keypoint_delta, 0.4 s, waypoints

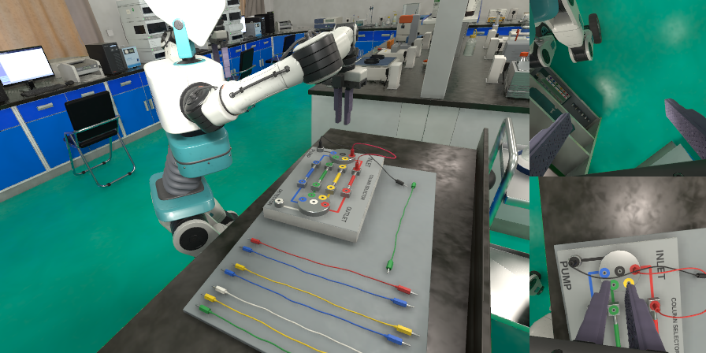R 232 359 910, 5 100 5, 73 0 -68, 21. L -208 252 1318, 0 100 0, -41 0 91, 128. Base. Camera 558, -4 52 85, 100 8 0

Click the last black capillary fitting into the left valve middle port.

R562503498469495413489494451 L500500501499500499499500499 B500500500
